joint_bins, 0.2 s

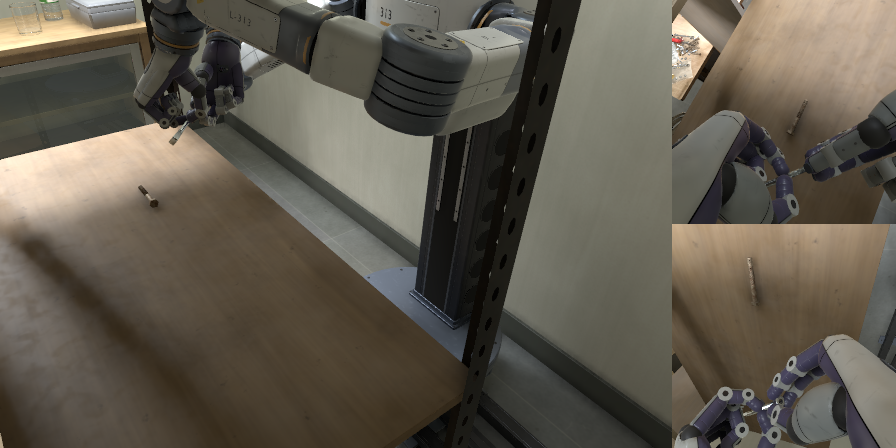R joints 49 38 -35 132 -119 84 17, 507 -61 963, 64 76 -8, -2 -8 -100, 1, tips 16 38 124, 24 54 125, 6 54 125, -10 42 56, -22 42 51. L joints 97 18 -80 85 93 -83 36, 533 -30 950, -36 6 -93, -76 56 33, 0, tips 17 -39 106, 19 -51 108, 6 -45 63, -10 -42 56, -22 -42 51. Torso joints 551. Camera 787 706 1279, -48 -67 -56, -81 58 1

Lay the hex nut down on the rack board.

127 129 127 132 124 128 127 1 128 128 128 128 128 128 128 128 128 128 128 128 128 128 128 128 127 128 126 129 126 128 1 128 128 128 128 128 128 128 128 128 128 128 128 128 128 128 128
